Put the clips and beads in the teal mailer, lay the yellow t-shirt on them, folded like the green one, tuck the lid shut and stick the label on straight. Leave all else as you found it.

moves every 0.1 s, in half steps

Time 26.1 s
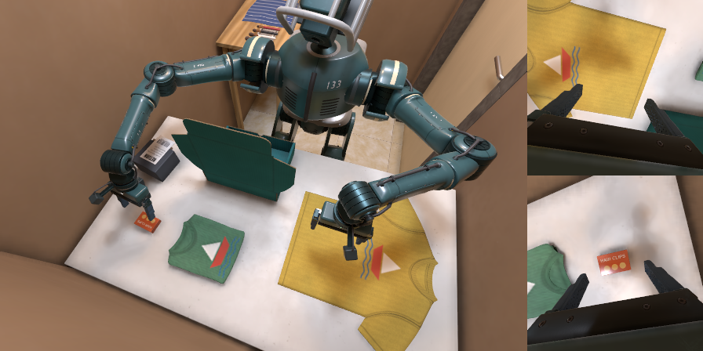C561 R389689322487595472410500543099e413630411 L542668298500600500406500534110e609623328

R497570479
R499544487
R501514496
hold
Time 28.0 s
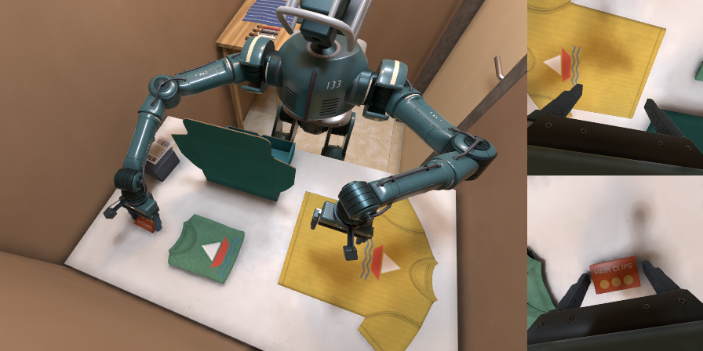C561 R389705319487595472410500543093e415638406 L542668298500600500406500534110e609624328

R500500500500500500497
hold
R500500500500500500497
hold
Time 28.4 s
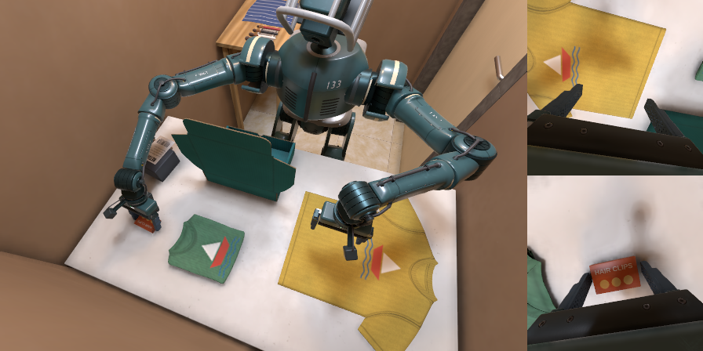C561 R389705319487595472410500543087e415638406 L542668298500600500406500534110e609624328

R500500500500500500497
hold
R500500500500500500497
hold
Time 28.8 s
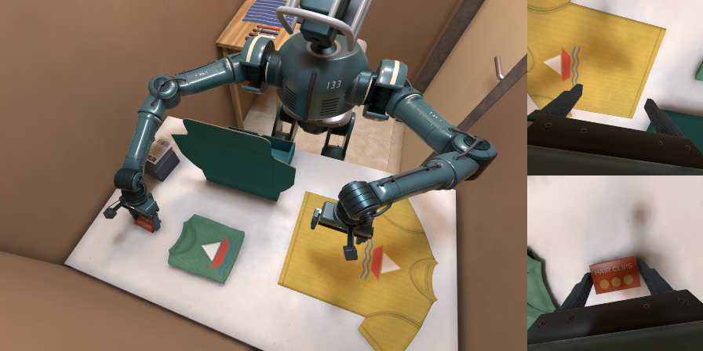C561 R389705319487595472410500543081e415638406 L542668298500600500406500534110e609623328

R500500500500500500497
hold
R500500500500500500497
hold
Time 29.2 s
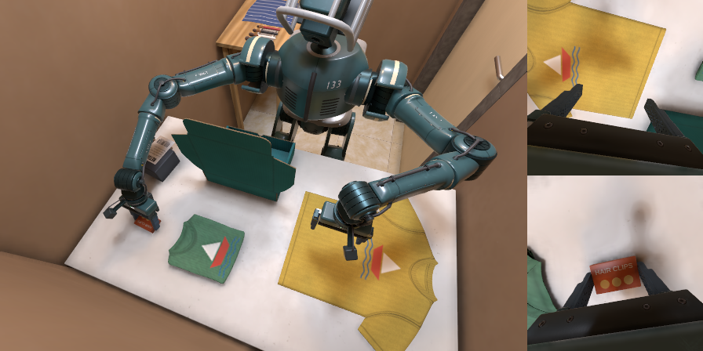C561 R389705319487595472410500543074e415638406 L542668298500600500406500534110e609624328

R500500500500500500497
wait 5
R500496500 L500498500
R500488500e500484500 L500488500e500488500
R500476500e500470500 L500474500e500474500
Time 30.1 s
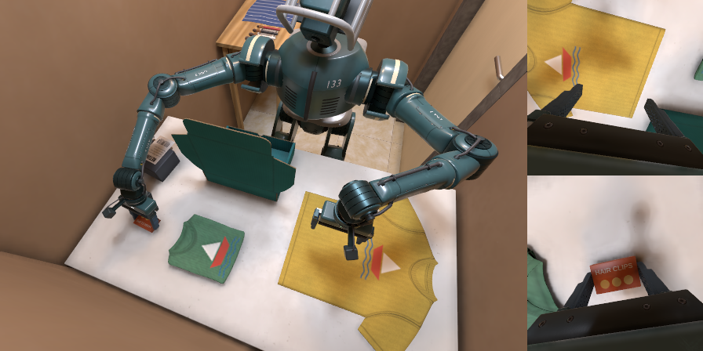C561 R389704319487595472410500543074e415637406 L542667298500600500406500534110e609623328

R500462500e500460500 L500464500e500462500
R500454500e500456500 L500456500e500458500
R500446500e500452502 L500446500e498452501
R500452500e500456502 L500450500e498456501
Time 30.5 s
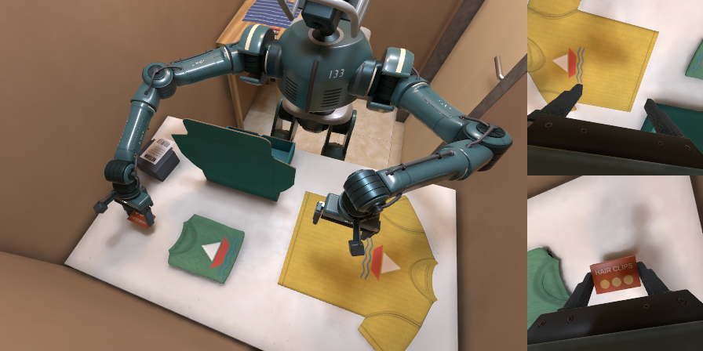C561 R389694319487595472410500543074e415627406 L542657298500600500406500534110e608613328

R500462500e500462502 L500462500e500462500
R500460500e500460500 L500462500e500462500
R500464500e500462500 L500464500e500464500
R500464500e500464500 L500462500e500464500
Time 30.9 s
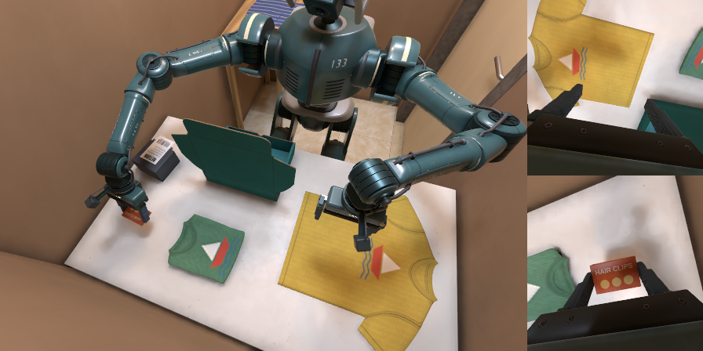C561 R389684319487595472410500543074e415619406 L542647298500600500406500534110e608605328

R500462500e500462502 L500462500e500462500
R500462500e500462502 L500464500e500462500
R500464500e500464500 L500464500e500462500
R500462500e500462500 L500462500e500460500
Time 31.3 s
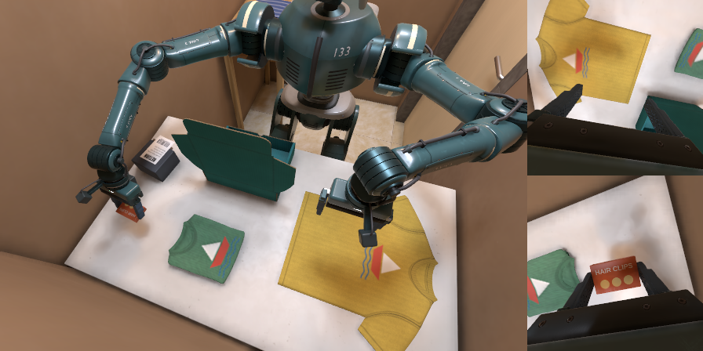C561 R389677319487595472410500543074e415611406 L541640298500600500406500534110e608596328

R500460500e500460500 L500460500e500460500
R500460500e500460502 L500460500e500462500
R500462500e500460502 L500462500e500462500
R500468500e500462500 L500468500e502462500
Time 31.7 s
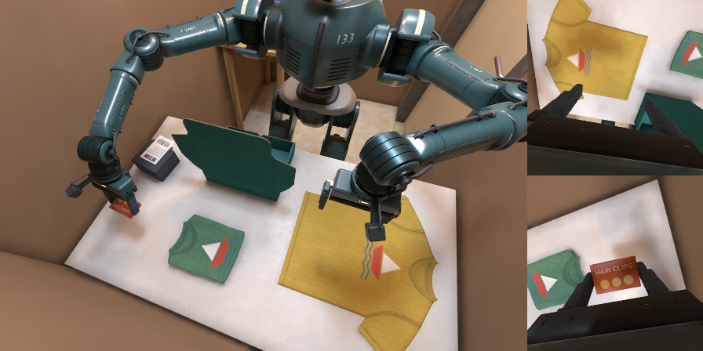C561 R389667319487595472410500543074e415602406 L541630298500600500406500534110e608588328

R500478500e500468498 L500478500e502468499
R500490500 L500490500
L500498500
R500498500 L500498500
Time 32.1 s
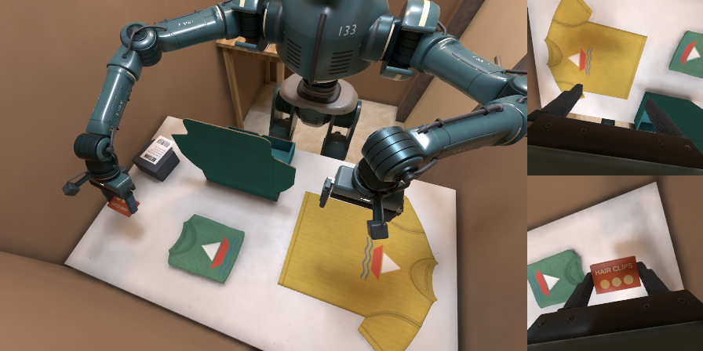C561 R389665319487595472410500543074e415598406 L542628298500600500406500534110e609584328

R500492500 L500492500
R500492500 L500492500
R500492500e500492500 L500492500e500492500
R500492500e500488500 L500492500e500488500
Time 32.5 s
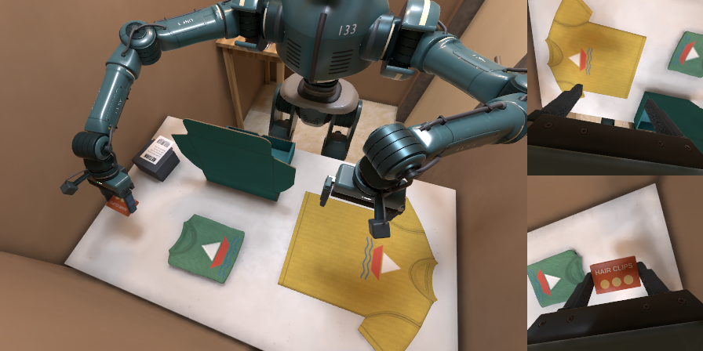C561 R389664319487595472410500543074e415597406 L541626298500600500406500534110e609583328

R500492500e500488500 L500492500e500488500
R500490500e500492500 L500492500e500492500
R500490500e500492500 L500492500e500492500
R500490500e500490502 L500490500e500492500
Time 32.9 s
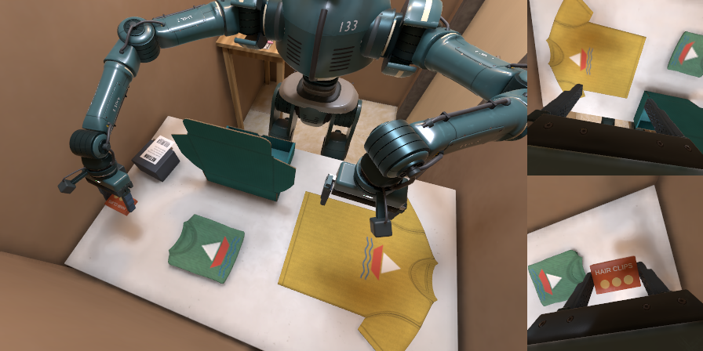C561 R389662319487595472410500543074e415595406 L541625298500600500406500534110e609581328

R500490500e500490500 L500490500e500490500
R500492500e500492500 L500492500e500492500
R500494500e500494500 L500494500e500492500
R500494500e500494500 L500494500
